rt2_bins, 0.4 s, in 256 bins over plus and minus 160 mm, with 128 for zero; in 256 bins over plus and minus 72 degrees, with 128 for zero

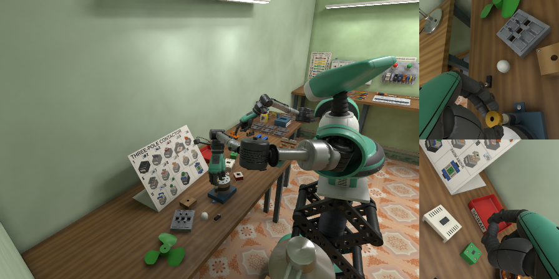R 493 -168 999, 0 -1 -100, 94 34 0, 0, tips 33 78 94, 29 110 121, 5 40 64, -10 37 58, -22 37 55. L 506 232 918, -3 -18 -98, 26 -95 17, 17, tips 16 -29 125, 24 -62 125, 6 -60 125, -10 -43 56, -22 -42 51. Base. Camera 112 1028 1578, 42 -79 -44, -89 -45 -4

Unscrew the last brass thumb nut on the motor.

0 128 128 128 128 128 128 255 128 128 128 128 128 128 128 128 128 128 128 128 128 128 128 128 128 128 129 118 72 192 128 135 129 128 123 128 128 124 128 128 128 128 128 128 128 128 128 128
